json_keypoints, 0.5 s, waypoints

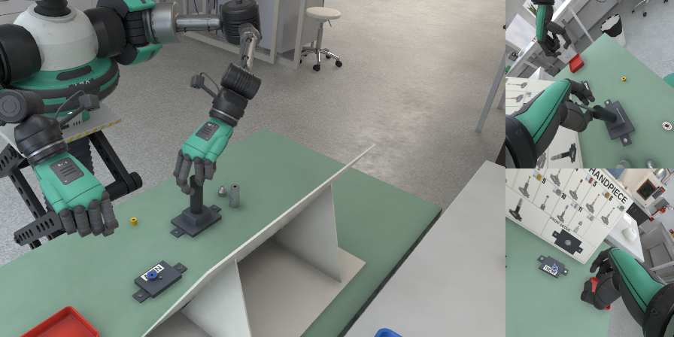R 531 -240 151, 3 7 -100, 100 0 3, 9, tips 17 30 107, 18 65 108, 7 43 74, -10 40 66, -22 39 60. L 513 3 116, 0 -2 -100, -2 100 -2, 13, tips 10 -44 118, 24 -72 125, 6 -72 125, -10 -40 64, -21 -39 56. Base. Camera 1066 -527 656, -51 66 -55, 76 64 6
{"right": {"points": [527.0, -247.6, 270.3, 516.1, -239.6, 150.2, 545.3, -239.5, 151.1], "thumb": [17.3, 29.6, 106.6], "index": [17.7, 64.6, 107.8], "middle": [6.6, 43.0, 74.4], "ring": [-9.8, 40.2, 65.7], "little": [-21.5, 38.9, 59.5]}, "left": {"points": [513.2, 4.6, 235.9, 512.9, 19.3, 115.7, 513.6, -14.0, 116.2], "thumb": [10.2, -43.7, 118.3], "index": [24.3, -72.0, 125.1], "middle": [5.8, -71.9, 124.9], "ring": [-9.7, -40.0, 63.8], "little": [-21.3, -39.4, 56.0]}, "base": [0.0, 0.0, 0.000]}

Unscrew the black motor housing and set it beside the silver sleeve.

{"right": {"points": [526.7, -245.3, 271.1, 515.8, -237.5, 151.0, 545.1, -237.4, 151.9], "thumb": [17.4, 29.0, 106.6], "index": [17.6, 64.8, 107.9], "middle": [6.6, 43.1, 74.6], "ring": [-9.9, 40.1, 65.2], "little": [-21.4, 38.9, 59.5]}, "left": {"points": [512.5, 11.0, 233.3, 511.6, 43.6, 113.1, 513.1, -23.5, 113.6], "thumb": [16.5, -14.7, 124.1], "index": [24.0, -74.4, 125.0], "middle": [5.9, -73.5, 124.9], "ring": [-9.7, -40.2, 66.4], "little": [-21.6, -39.4, 59.5]}, "base": [0.2, 0.6, 0.002]}
